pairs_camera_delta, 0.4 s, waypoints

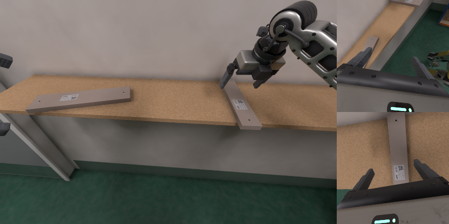R 242 -94 478, -5 44 90, 100 -2 7, 110. L -241 -30 199, 51 14 85, 37 85 -36, 110. Camera 1322, 0 -76 -65

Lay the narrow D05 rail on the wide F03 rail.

R: position x=+19 y=+13 z=+33 rotation rx=+1.0 ry=+6.3 rz=+3.3 | L: position x=+0 y=+0 z=+0
